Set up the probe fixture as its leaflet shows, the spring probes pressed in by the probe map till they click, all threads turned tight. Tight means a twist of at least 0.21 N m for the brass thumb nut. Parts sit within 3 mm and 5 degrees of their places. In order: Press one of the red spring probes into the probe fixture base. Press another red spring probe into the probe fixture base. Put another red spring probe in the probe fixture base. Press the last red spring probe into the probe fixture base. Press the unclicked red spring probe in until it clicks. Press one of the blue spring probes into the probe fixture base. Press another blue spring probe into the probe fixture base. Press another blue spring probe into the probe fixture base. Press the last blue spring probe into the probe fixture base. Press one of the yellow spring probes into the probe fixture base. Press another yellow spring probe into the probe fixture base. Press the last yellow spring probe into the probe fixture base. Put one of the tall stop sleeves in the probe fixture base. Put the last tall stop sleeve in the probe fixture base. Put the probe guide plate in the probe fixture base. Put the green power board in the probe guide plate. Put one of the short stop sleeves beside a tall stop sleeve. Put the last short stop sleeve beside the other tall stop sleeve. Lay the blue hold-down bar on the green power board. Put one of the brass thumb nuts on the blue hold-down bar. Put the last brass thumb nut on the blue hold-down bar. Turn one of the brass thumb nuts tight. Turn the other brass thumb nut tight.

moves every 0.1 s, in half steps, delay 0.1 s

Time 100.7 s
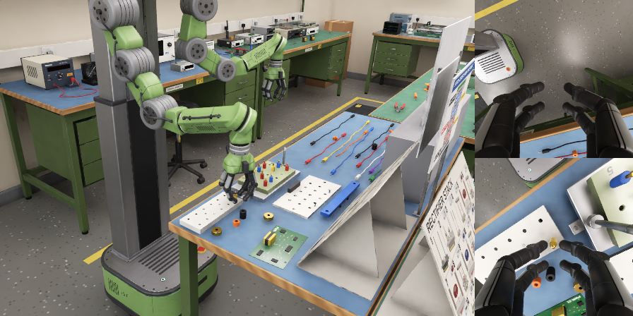C525 R504658515500600500591500541017t519483646i518516646m482517646r482483646e439604555 L547637714500600500584500555029t518523646i518477647m482477647r482523647e485595673

hold
Re496490501
hold
hold
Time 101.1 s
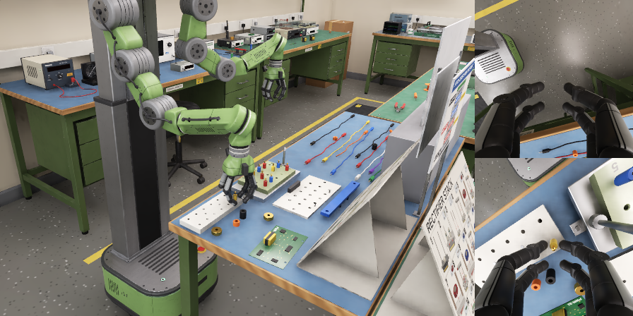C525 R504659515500600500591500541017t519483646i518516646m482517646r482483646e439604556 L547637714500600500584500555029t518523646i518477647m482477647r482523647e485595673

R499496501t500502500i500498500m500498500r500502500
R499496501500498500500t500504500i500496500m500496500r500504500
Rm500496500r500504500
R497498500500502500500t500502500i500499500m500498500r500502500
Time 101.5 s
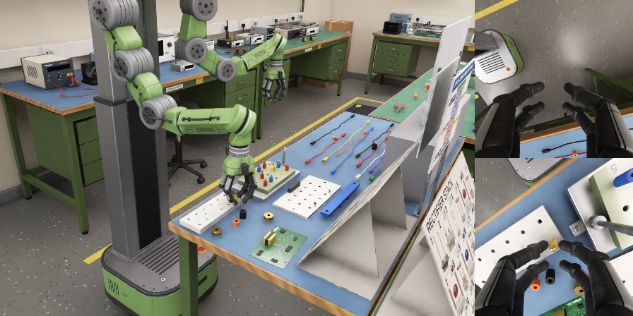C525 R504658516500600500591500541015t519484646i518515646m482516646r482484646e439604556 L546637714500600500584500555029t518523646i518477647m482477647r482523647e485595673

Rt500503499i500494498m500494498r500506498
Rt500508497i500488495m500488495r500512495
R499494499t500512495i500482492m500483492r500517492
R499488499i500484493m500487494r500513494
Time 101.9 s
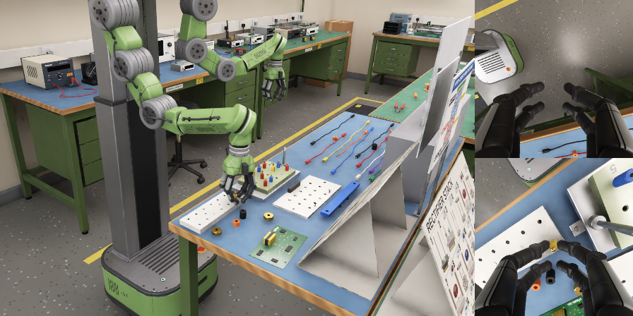C525 R504658516500600500591500541009t519487646i518512646m482509645r482491645e439604556 L547637714500600500584500555029t518523646i518477647m482477647r482523647e485595673

R497472500t500512495i500484493r500511495
R497456500m500490496
R497430500
R501412504
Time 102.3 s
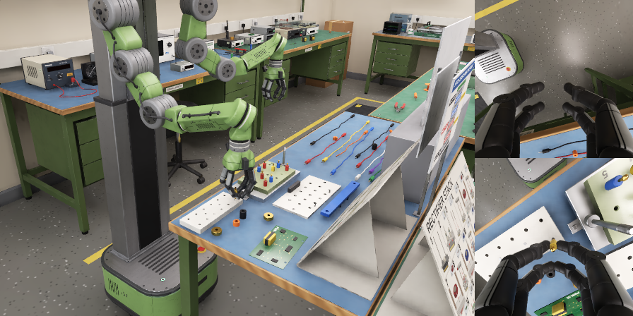C525 R504653516500600500591500541007t519488646i518511645m482506643r482495643e439604555 L547637714500600500584500555029t518523646i518477647m482477647r482523647e485595673

R518410519
R538422536
R559446552e545460509
R571470564
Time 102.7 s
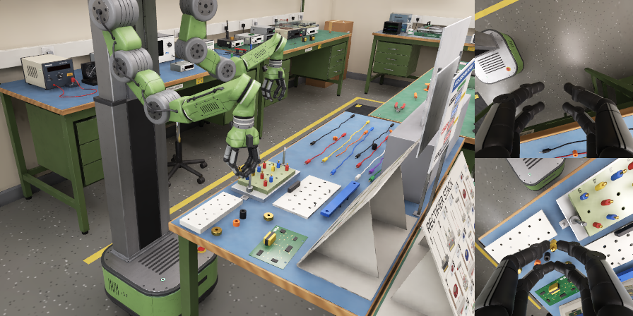C525 R508636519500600500591500541007t519488646i518511645m482506644r482494643e444599555 L546637714500600500584500555029t518523646i518477647m482477647r482523647e485595673

R576484569
R577490570
R576490569
R573496569
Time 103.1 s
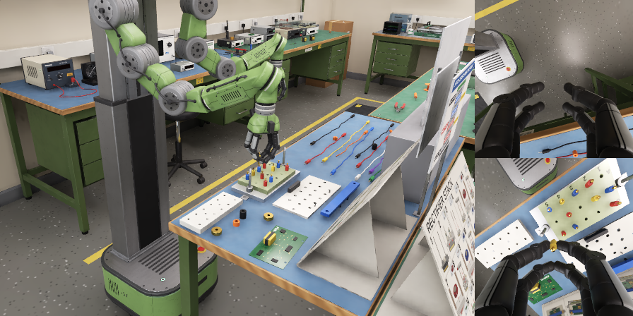C525 R524631533499600500591501541007t519488646i518511645m482506644r482494643e456592558 L547637714500600500584500555029t518523646i518477647m482477647r482523647e485594673

R564522560
R550552549
R527574527
R508580509
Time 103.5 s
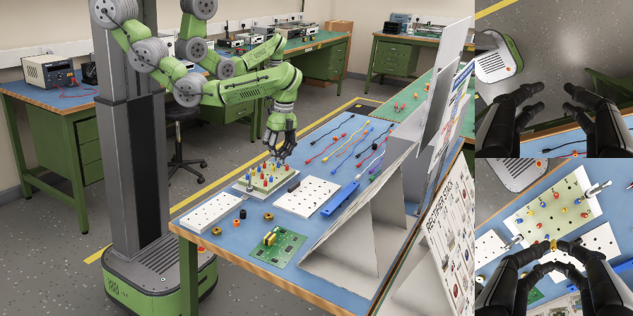C525 R538636546498600500591502541007t519488646i518511645m482506644r482494643e465587563 L547637714500600500584500555029t518523646i518477647m482477647r482523647e485594672

R499566499
R496544499
R496520499
R497506500
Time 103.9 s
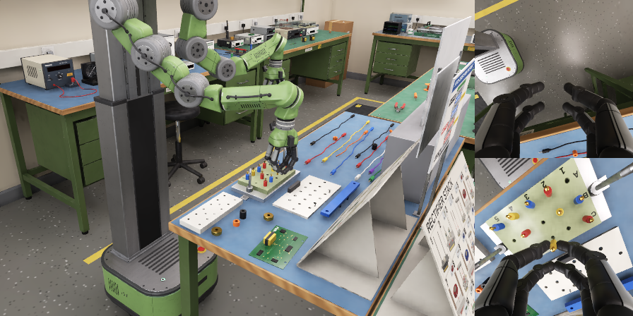C525 R540650547499600500591501541007t519488646i518511645m482506644r482494643e465588564 L547637714500600500584500555029t518523646i518477647m482477647r482523647e485594672

R497500500500500497500
hold
hold
R496500499t499515493i500480491m500486493r500514493
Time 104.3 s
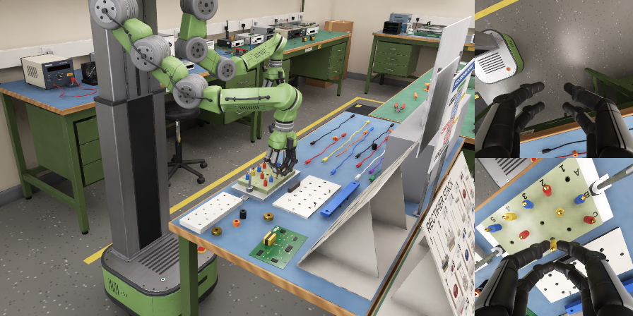C525 R540651547500600500591500541007t519488646i518511645m482506644r482494643e464589564 L547637714500600500584500555029t518523646i518477647m482477647r482523647e485594672

R493504499t499523488i500470483m500475485r500524485
Rt500525486i500466480m500472482r500527482
R496504499t500525486i500465479r500528482
R497506500t500522488i500468482m500475485r500525485
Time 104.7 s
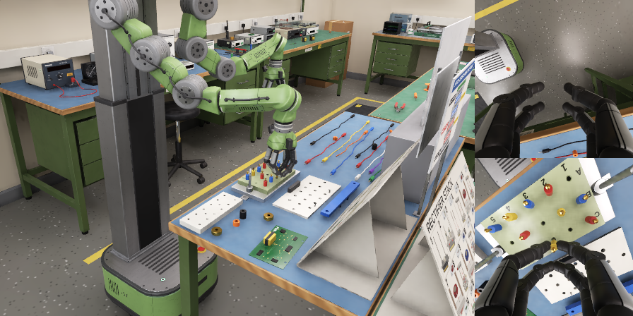C525 R539651547500600500591500541006t518490646i518511645m482505643r482495643e463589564 L547637714500600500584500555029t518523646i518477647m482477647r482523647e485594672

R497510500t500516492i500477489m500483491r500517491
R497508500t500511495i500484494m500490496r500510496
R494508500t500513494i500482492m500488494r500512494
R494510500t500515493i500478489m500484492r500516492
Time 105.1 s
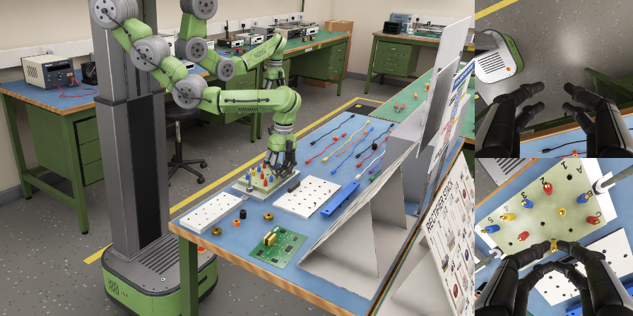C525 R539653547500600500591500541006t519489646i518511646m482505644r482494644e464589564 L546637714500600500584500555029t518523646i518477647m482477647r482523647e485594672

R494516500t500518491i500474486m500481489r500520489
R494518500t500520489i500471483m500478486r500523486
R493520501t500523488i500468482m500475484r500526484
R493520501t500525486i500465479m500472481r500528481
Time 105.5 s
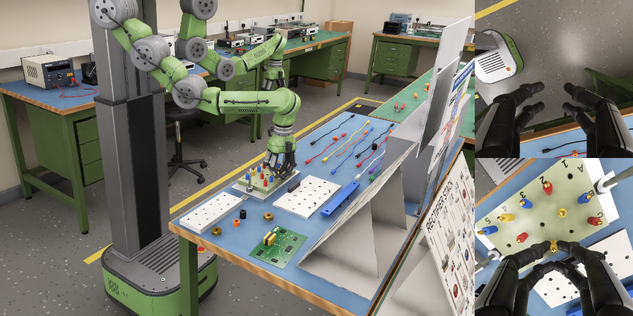C525 R539654547501600500591499541005t519490646i518511645m482505644r482495644e463589564 L546637714500600500584500555029t518523646i518477647m482477647r482523647e485594672

hold
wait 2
R494508500t500513494i500481491m500485492r500515492
R494504500t500499500i500499500m500499500r500501500
R494502500i500501500m500501500r500499500
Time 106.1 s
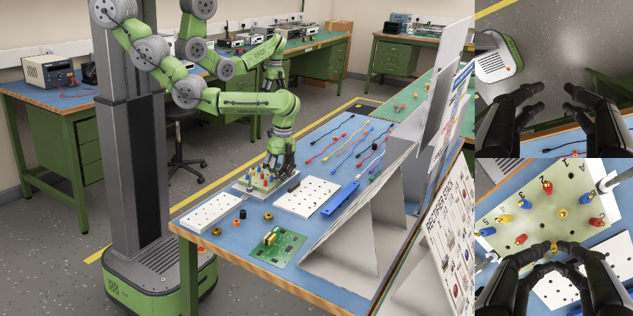C525 R539655547501600501591499541005t519490645i518511645m482505644r482495643e463589564 L546637714500600500584500555029t518523646i518477647m482477647r482523647e485594672

R494496500t500498500i500501500m500501500r500499500
R494478500t500498500i500501500m500501500r500499500
R494458497t500497500i500501500m500502500r500498500
R492434489500498500500t500491501i500508500m500511501r500489501
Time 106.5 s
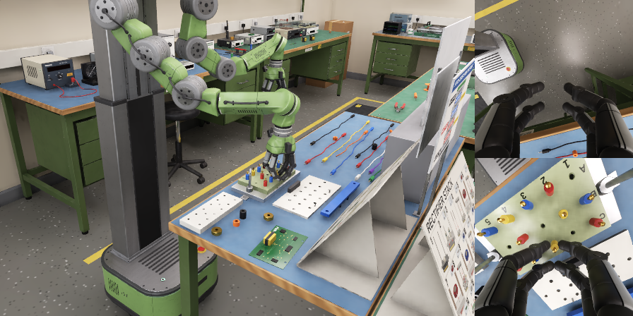C525 R538654547500600500591500541011t519487646i518515646m482507644r482493644e463590564 L547637714500600500584500555029t518523646i518477647m482477647r482523647e485594672

R483430477500496500500i500508500m500513501r500487501
R471458450500492500500m500512502r500488502
R457496425499488501500
R449520410500488503500t500499500
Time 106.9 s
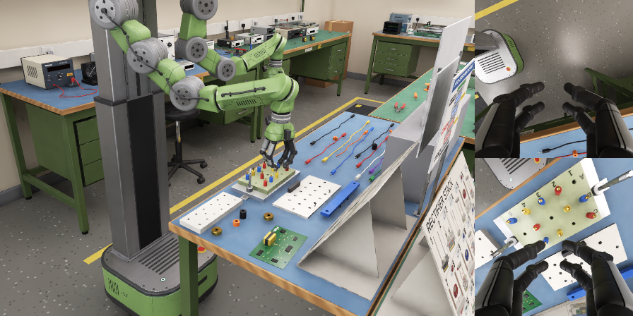C525 R536642542501600500590499543026t519479647i518521646m482519645r482481645e461590562 L546637714500600500584500555029t518523646i518477647m482477647r482523647e485594672

R449526408501488501500r500498501
R450526409500486500500m500501500
R449526413500486500500
R449524413499486501500
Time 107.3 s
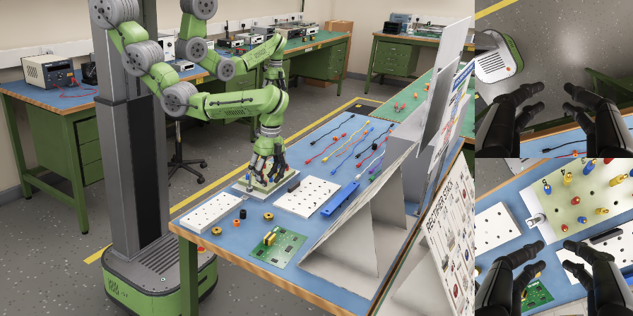C525 R526647523500600501586499552028t519478647i518522646m482522646r482478647e455593554 L547637714500600500584500555029t518523646i518477647m482477647r482523647e485594672

R450524415497488500500
R454522419499488499500
R457522427500490500500
R468514445500492500500
